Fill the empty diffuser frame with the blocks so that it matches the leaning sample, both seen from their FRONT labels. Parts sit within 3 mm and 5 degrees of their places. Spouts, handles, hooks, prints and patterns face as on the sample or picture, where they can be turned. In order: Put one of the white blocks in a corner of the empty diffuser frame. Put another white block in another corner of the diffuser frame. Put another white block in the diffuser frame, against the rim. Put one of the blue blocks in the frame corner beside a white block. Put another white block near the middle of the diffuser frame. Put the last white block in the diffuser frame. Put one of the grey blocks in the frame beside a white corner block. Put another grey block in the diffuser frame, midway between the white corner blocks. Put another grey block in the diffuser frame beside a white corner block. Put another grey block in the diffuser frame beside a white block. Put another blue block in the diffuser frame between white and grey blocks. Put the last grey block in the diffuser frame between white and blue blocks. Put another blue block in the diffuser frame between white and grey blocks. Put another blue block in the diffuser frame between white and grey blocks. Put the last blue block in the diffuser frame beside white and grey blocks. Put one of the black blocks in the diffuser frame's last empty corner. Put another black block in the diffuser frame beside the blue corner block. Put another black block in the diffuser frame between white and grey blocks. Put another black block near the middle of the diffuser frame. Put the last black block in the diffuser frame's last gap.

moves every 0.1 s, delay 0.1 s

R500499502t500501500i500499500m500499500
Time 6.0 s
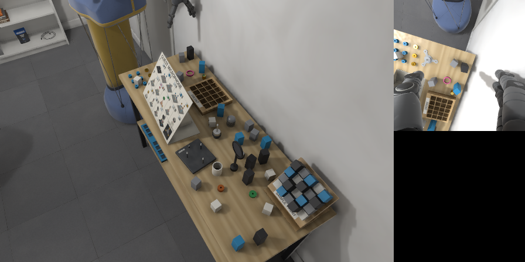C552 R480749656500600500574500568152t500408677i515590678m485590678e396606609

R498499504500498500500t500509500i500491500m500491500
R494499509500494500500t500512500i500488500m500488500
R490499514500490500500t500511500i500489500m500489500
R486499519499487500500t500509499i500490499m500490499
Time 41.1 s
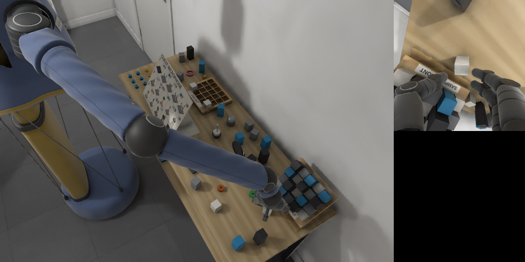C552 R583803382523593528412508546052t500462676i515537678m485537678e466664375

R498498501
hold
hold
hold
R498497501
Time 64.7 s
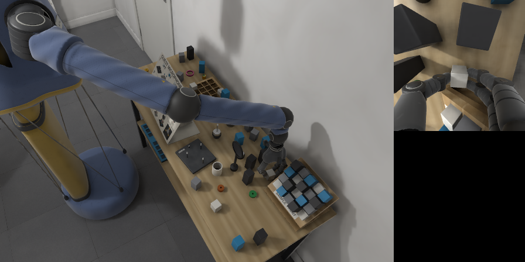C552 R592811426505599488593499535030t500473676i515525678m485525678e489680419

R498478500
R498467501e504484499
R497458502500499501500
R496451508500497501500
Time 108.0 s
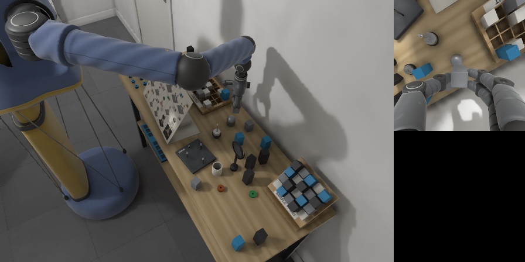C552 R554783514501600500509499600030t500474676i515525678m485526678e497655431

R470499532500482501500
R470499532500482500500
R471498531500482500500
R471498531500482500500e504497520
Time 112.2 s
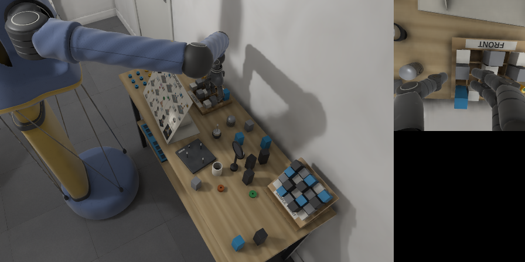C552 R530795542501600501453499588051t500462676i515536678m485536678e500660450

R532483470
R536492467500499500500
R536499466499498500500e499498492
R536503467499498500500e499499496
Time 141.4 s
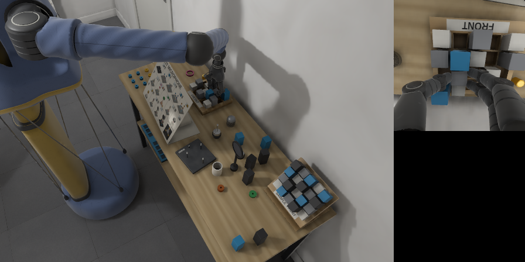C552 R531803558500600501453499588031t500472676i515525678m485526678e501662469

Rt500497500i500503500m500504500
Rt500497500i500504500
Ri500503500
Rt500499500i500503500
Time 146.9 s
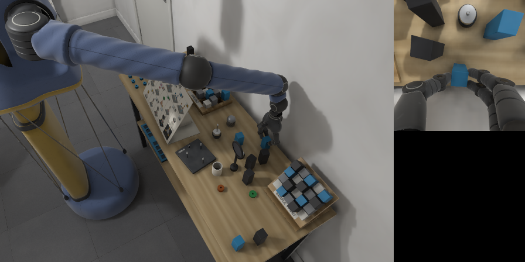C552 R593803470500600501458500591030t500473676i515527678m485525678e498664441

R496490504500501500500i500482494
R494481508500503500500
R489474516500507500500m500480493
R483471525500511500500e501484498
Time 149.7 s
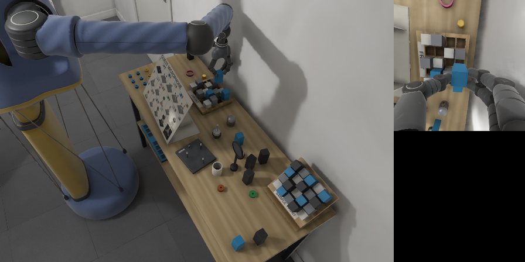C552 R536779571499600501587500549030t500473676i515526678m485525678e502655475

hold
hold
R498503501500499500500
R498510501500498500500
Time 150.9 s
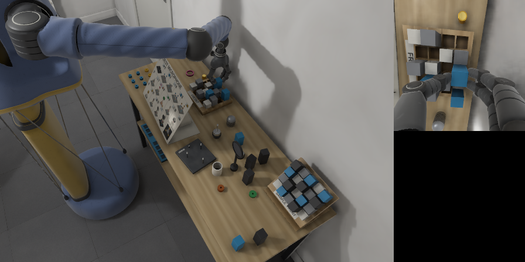C552 R535795572500600501586500551030t500473676i515526678m485525678e501664479

R499506500
R499506500
R498506500
R498505501
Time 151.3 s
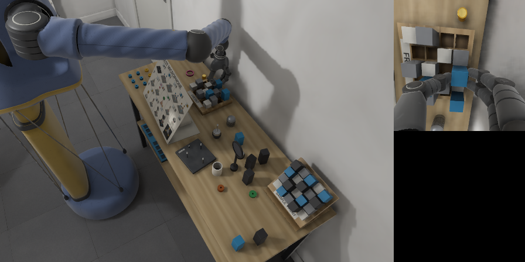C552 R536799571500600501586499551030t500473676i515526678m485525678e500667479

hold
R498500500
hold
hold
Rt500517494i500486496m500485495
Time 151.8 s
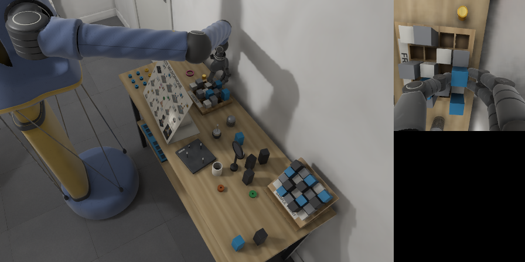C552 R536800572500600501586499551030t500473676i515526678m485525678e500668479

Rt500506499i500495499m500495499
Rt500499500i500501500m500501500
Rt500498500i500502500m500502500
Rt500497500i500503500m500503500
Rt500497500i500503500m500503500
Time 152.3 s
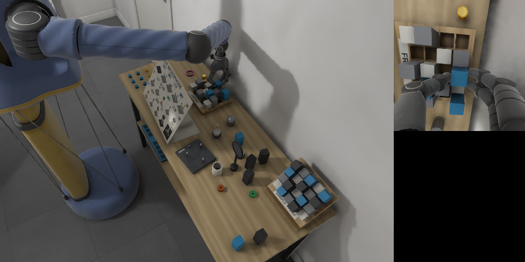C552 R535800572500600501586499551035t500471677i515529678m485528678e500668479

Ri500503500m500503500
Ri500501500m500503500
Rt500499500
Rt500499500
R499496501t500496500i500503500m500503500
R499486500t500494500i500505500m500505500
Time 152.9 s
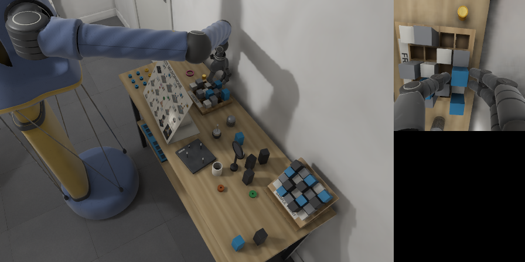C552 R535800571500600501586500551041t500468677i515531678m485532678e500668479

R499476496i500505500
R503473482500501500500e503485483
R508476466500503500500e503485471
R510485455500503501500e501490462
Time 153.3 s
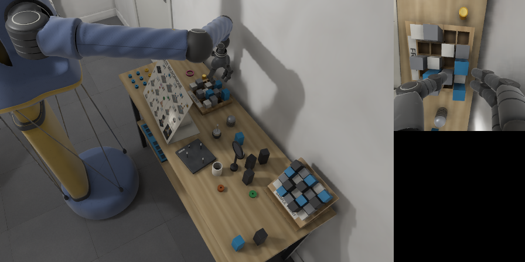C552 R537791566501600501587499550051t500462677i515536678m485536679e501663474

R511492450500503501500e500496461
R512496448500503500500e498498459
R512497448500503500500e497498461
R511498448499503500500e495499462
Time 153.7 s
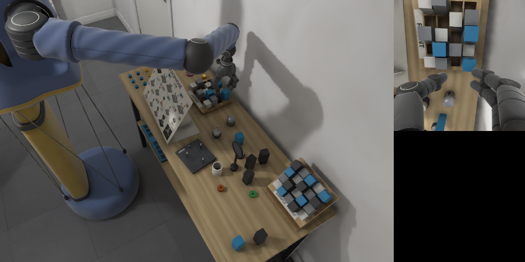C552 R542788543500600501589499546052t500462677i515536678m485536679e501659455

R512498447499503500500e494498463
R512498447500503500500
R512497448500503500500
R512498448499504500500
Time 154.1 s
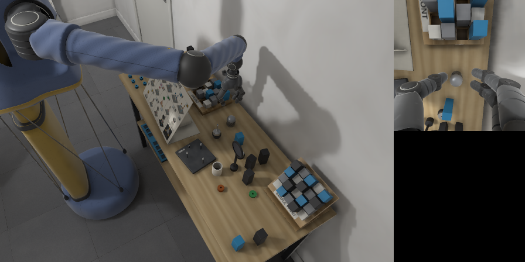C552 R548788520500600501591499541052t500462677i515536678m485536679e498657436

R512498448499504500500e491497470
R511500448500503500500e490499469
R512502449500503500500e490501472
R511509452500503500500e491506477
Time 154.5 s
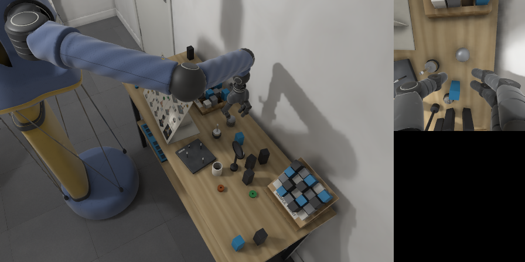C552 R554788496500600501593500536052t500462677i515536678m485536679e493656420

R510513457500503500500e493509483
R507513466e495509489
R505508476499501499500e497505494
R501504488499501499500
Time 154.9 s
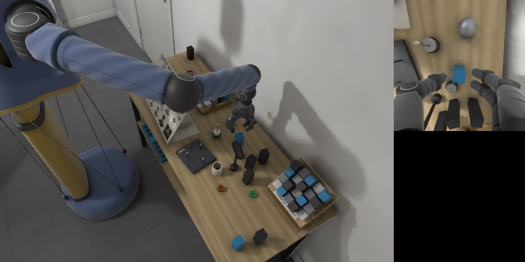C552 R558794479500600501594500533052t500462677i515536678m485536679e489658411

R499499497
hold
hold
R499505500
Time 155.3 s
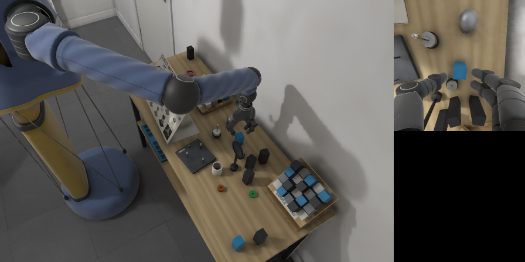C552 R559795477500600501595500533052t500462677i515536678m485536679e489658410

R499512501500501500500t500501500m500499500
R499513501t500505499i500496499m500495499
R499511501t500503500i500497500m500497500
R498508501t500507499i500495499m500494499
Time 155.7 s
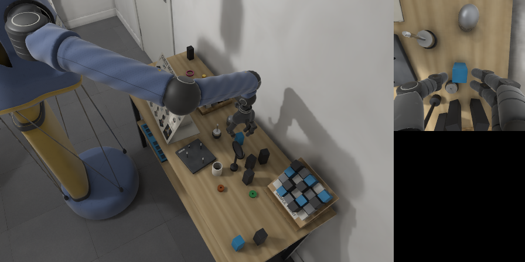C552 R559800477500600501595500532048t500464676i515535678m485534678e489661411

R498504501t500500501i500499500m500501500
R499500501t500499500m500501500
hold
Rt500505500i500497501m500496500
Rt500505500i500496500m500495500
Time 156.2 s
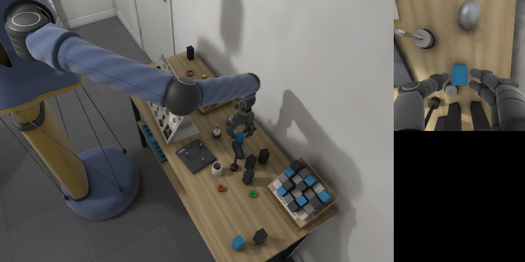C552 R559802477500600501595500532045t500465677i515533678m485533678e489663412

Rt500505500i500496500m500495500
Rt500505500i500495500m500495500
Rt500505500i500495500m500495500
Rt500501500m500495500
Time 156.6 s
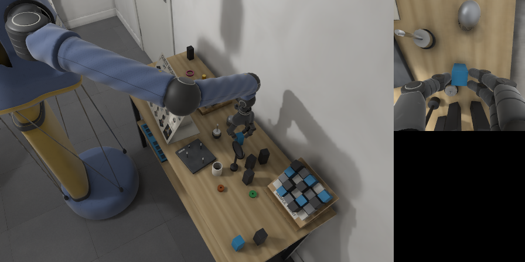C552 R559802477500600501595500532035t500471677i515529678m485528678e489663412

Rt500505498i500497499m500497499
Rt500514495i500491497m500490497
Rt500523491i500484494m500484494
Rt500524491i500482494m500482494
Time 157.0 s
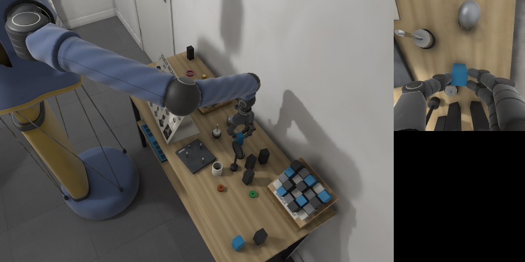C552 R559802477500600501595500532031t500473676i515527678m485526678e489663412

R498497501t500524491i500482494m500481494
R497489503
R495478506
R490468514500499500500e501485500
R485463521
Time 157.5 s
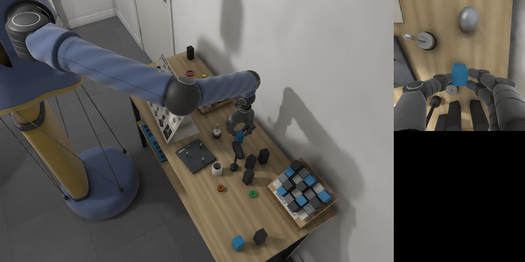C552 R558798478500600501595499532030t500474676i515526678m485526678e489661410

R481460528500498500500
R478463533
R475471539499498501500e506488515
R472479543499497501500e509492521
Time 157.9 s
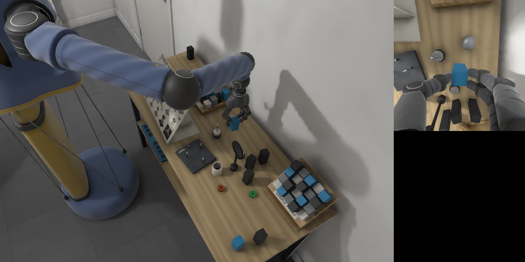C552 R551782490501600501594499534030t500474676i515526678m485526678e489653410

R471487546500497501500e510499523
R470492547500497501500e510501526
R469495547500497500500e511503528
R470494547500497500500e509502529
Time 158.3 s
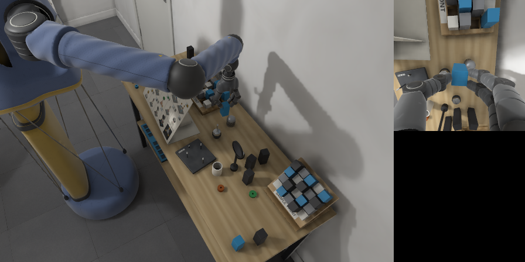C552 R538776509500600500592500538030t500474676i515526678m485526678e493651420

R469494546500497501500e509504530
R470493547e509501533
R469498546500498500500e509504535
R470496547501497500500e508502535
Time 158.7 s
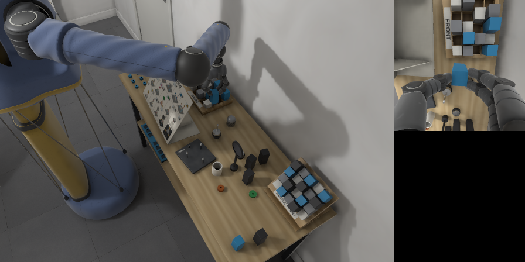C552 R525774530500600500591500542030t500474676i515526678m485526678e497651434

R469499546500497500500
R471498546500497500500
R471505543500497501500
R474507539501497500500e503510534
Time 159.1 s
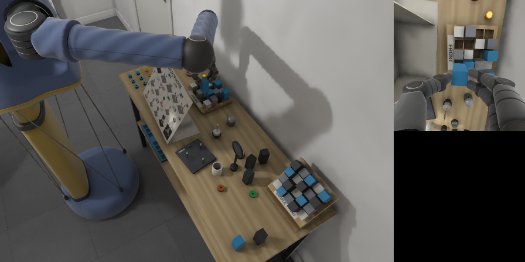C552 R513774551500600500589500546030t500474676i515526678m485526678e501652451

R479507531501498500500e502506529
R485505521
R492502511
hold
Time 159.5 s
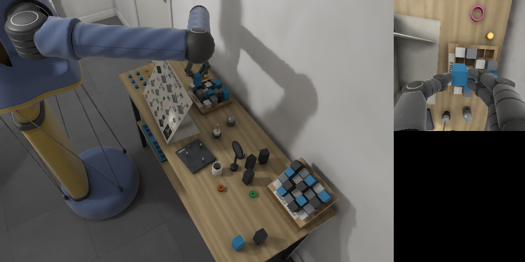C552 R504778565500600500588500548030t500474676i515526678m485526678e502655464

hold
hold
hold
hold
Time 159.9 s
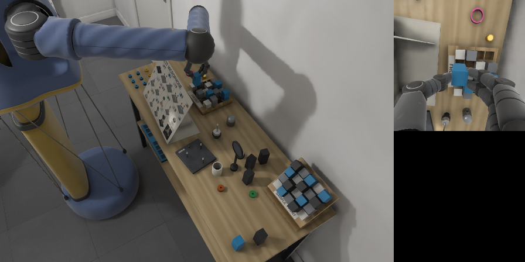C552 R504778565500600501588500548030t500474676i515526678m485526678e502655464

R499499501
R499499501
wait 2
R499504501500499499500
R499511500500498499500
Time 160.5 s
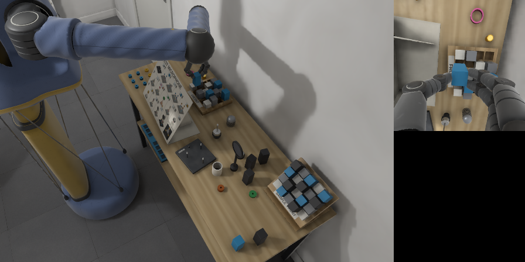C552 R504778566500600501587500548030t500474676i515526678m485526678e502656464

R498517500
R499520501
R499521501
R498520500
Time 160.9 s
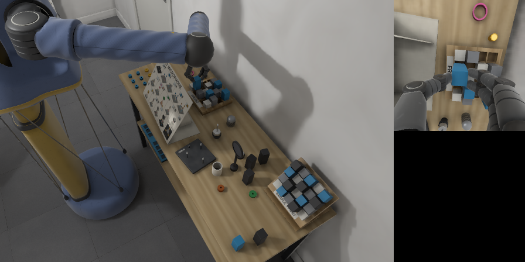C552 R504787566500600501587499550030t500474676i515526678m485526678e501660465

R499516500e499510503
R498514500e499508502
R498510500e499508501
R498507501e499507500
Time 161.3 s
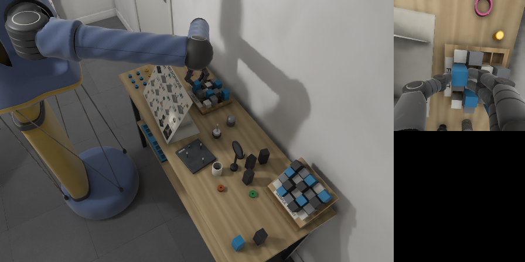C552 R504795566500600501587499550030t500474676i515526678m485526678e501665467

R499505501e499506501
R499506501e499506501
R499506500e500504503
R499505500e500504502
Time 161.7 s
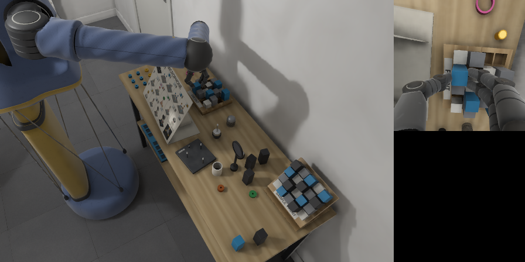C552 R504798566500600501587499550030t500474676i515526678m485526678e501667467

R498502501
hold
hold
Rt500522491m500480493
Rt500517494i500486496m500485495
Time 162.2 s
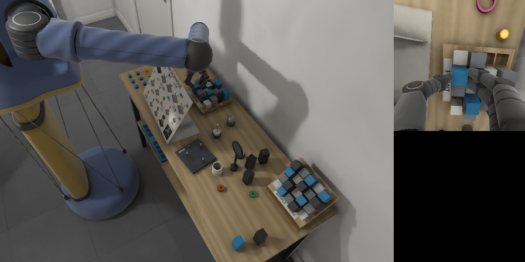C552 R504799566500600501587499550030t500474676i515526678m485526678e501668468

Rt500506499i500495499m500495499
Rt500499500i500501500m500501500
Rt500498500i500502500m500502500
Rt500497500i500503500m500503500
Ri500503500m500503500
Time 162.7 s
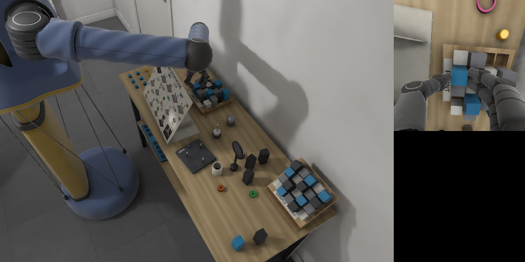C552 R504799566500600501587499550035t500471677i515529678m485529678e501668468

Rt500498500
Rt500498500m500502500
Rt500498500
Rt500498500
R499497500t500496500i500503500m500503500
R499487499t500494500i500506500m500505500
R501477496500499500500i500505500
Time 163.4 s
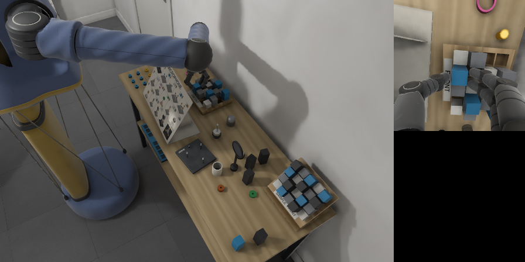C552 R504799566500600501587499550042t500467677i515531678m485532678e501668468

R507472483500496500500
R513473469500493500500
R517477459500491500500e499480462
R518482454499490500500e497481461
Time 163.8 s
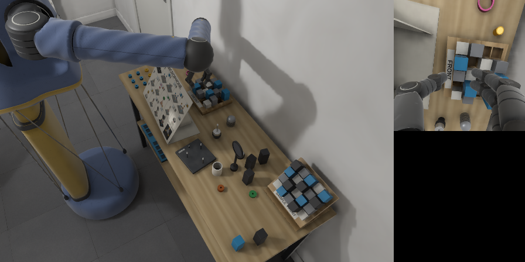C552 R507789558501600501584499555052t500462677i515536678m485536678e501661458

R519484453499490500500e495485459
R518484453500490501500e493488458
R517485453500490501500e491488457
R517483453500490500500e490485459
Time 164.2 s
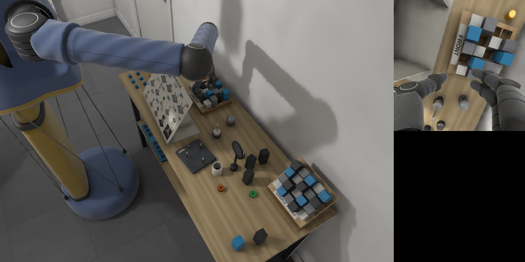C552 R516782537500600501574499567052t500462677i515536678m485536678e499653439

R514485452499490500500
R514484451499490499500
R513484451499490500500
R512484451499489500500e484490461
